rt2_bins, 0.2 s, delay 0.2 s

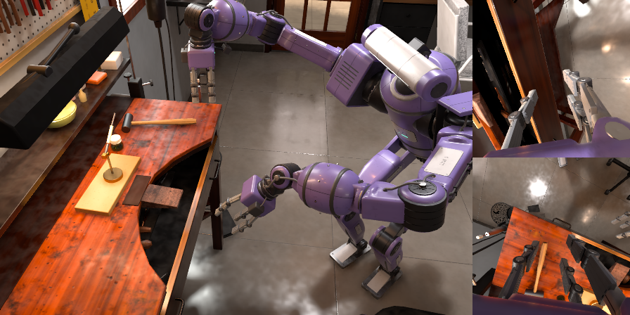R 592 -450 997, 1 0 -100, 55 83 0, 52. L 720 -138 754, 45 -45 -77, -54 54 -64, 60. Camera 1170 503 1668, -45 -61 -65, -80 60 0

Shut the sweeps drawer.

1 128 128 128 128 128 128 152 128 128 128 128 128 128 136
